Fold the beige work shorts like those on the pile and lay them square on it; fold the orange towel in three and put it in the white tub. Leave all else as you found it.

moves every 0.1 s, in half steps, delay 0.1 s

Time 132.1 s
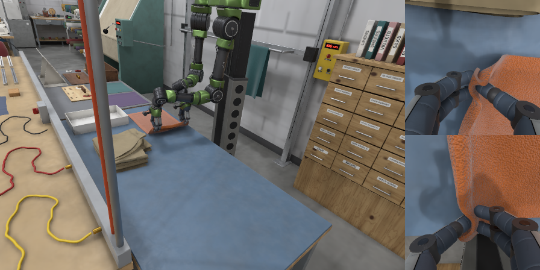C528 R488669609504600495439506579000t500493646i512510646m488510646e501615707 L446669576505600493439509579001t500513645i512495647m488494647e532615603

R479464531492500494500 L479464531492500494500
R478464533492500494500 L476464534492500494500
R475468536492500494500 L475466536492500494500
R473470539492500492500 L471470539492500494500
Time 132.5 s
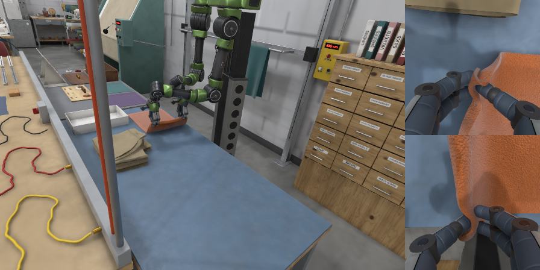C528 R484663613507599491439512578000t500493646i512510646m488510646e502615711 L442663580509599489439514578001t500512645i512495647m488494647e529614603

R472474541492500492500 L470472542492500494500
R471476543492500492500 L469476544492500494500
R469480546492500494500 L469480546492500494500
R467484546492500494500 L467484546492500494500
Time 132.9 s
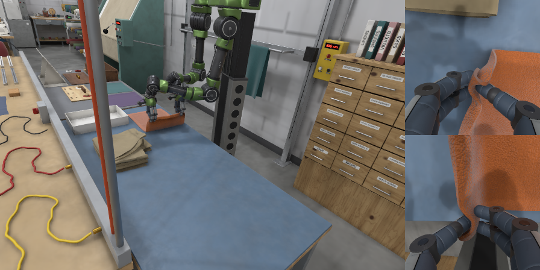C528 R479659619512598486440518578000t500493646i512510646m488510646e505615715 L437659587513598484440520577001t500512644i512495647m488494647e524614602

R467488546490500494500 L467486546492500492500
R467492546490500493500 L465490547490500493500
R468498548492500492500 L466496549490500493500
R465502547492500492500 L466502549492500494500
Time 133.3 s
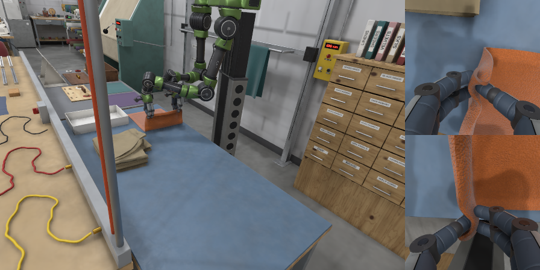C528 R474657627515597480440525576000t500493646i512510646m488510646e508614718 L431657594517596479441527576001t500512644i512495647m488494647e518613603

R467506546492500494500 L467506546492500494500
R469512544492500494500 L467510545492500494500
R471516543492500494500 L468514542492500494500
R472520541492500492500 L470518542492500494500
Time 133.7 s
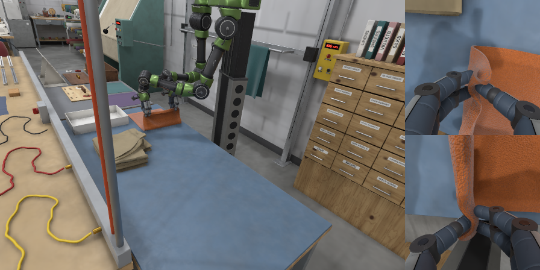C528 R468658634519595476442531575000t500493646i512510646m488510646e511614719 L426658601521595475442533575000t500512644i512495647m488494647e511611605

R473522539490500493500 L471520539492500494500
R475524536490500494500 L475524536492500494500
R476526534492500494500 L476526534493500496500
R479530531492500494500 L479530531493500496500
